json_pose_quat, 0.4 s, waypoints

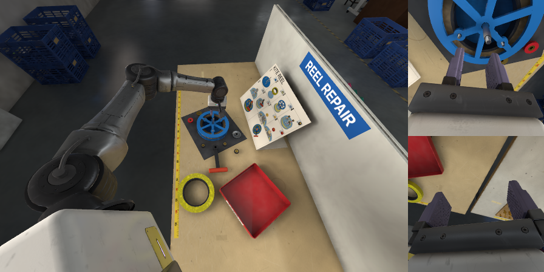R 400 -340 361, 0 0 -100, 0 -100 0, 94. L 566 416 129, 0 0 -100, -78 63 0, 38. Head 52 60. Camera 200 53 741, 30 39 -87, 79 -61 0
{"right": {"position": [0.400, -0.340, 0.361], "rotation": [0.000, 1.000, 0.000, 0.001], "gripper": 0.094}, "left": {"position": [0.566, 0.416, 0.129], "rotation": [0.002, 0.429, -0.903, -0.001], "gripper": 0.038}, "head": [0.916, 1.054]}

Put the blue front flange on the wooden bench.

{"right": {"rotation": [0.000, 1.000, 0.001, 0.000]}, "left": {"position": [0.567, 0.438, 0.083], "rotation": [0.001, 0.425, -0.905, 0.000]}, "head": [0.913, 1.053]}
